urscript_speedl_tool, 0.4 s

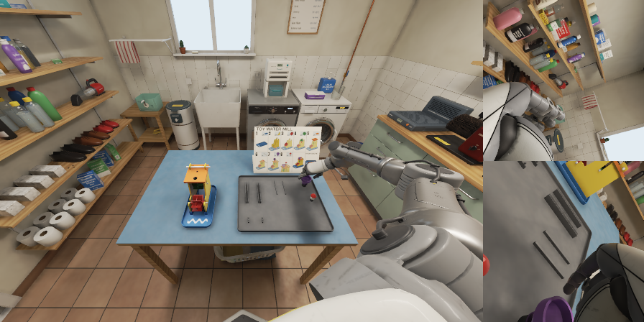R 380 680 638, -1 94 34, -100 -1 0, 47, tips 12 7 134, 16 95 136, 7 47 80, -11 44 71. L -514 110 173, 34 -16 93, 89 -26 -37, 104, tips 9 10 133, 25 -112 135, 6 -113 135, -11 -113 131. Base. Head -26 41. Camera 1579, 0 65 76, 100 0 0

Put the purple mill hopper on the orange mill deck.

speedl(in_tool([0.003, 0.002, 0.020, 0.01, -0.01, -0.01]), a=5) # right
rq_move(139) # right
set_thumb([0.000, 0.000, 0.000]) # right
set_index([0.000, 0.000, 0.000]) # right
set_middle([0.000, 0.000, 0.000]) # right
set_ring([0.000, 0.000, 0.000]) # right
speedl(in_tool([0.000, 0.001, -0.001, 0.00, 0.00, 0.00]), a=5) # left
rq_move(0) # left
set_thumb([0.000, 0.000, 0.000]) # left
set_index([0.000, 0.000, 0.000]) # left
set_middle([0.000, 0.000, 0.000]) # left
set_ring([0.000, 0.000, 0.000]) # left
set_base([0.000, 0.000, 0.000])
set_head([0.00, 0.00])
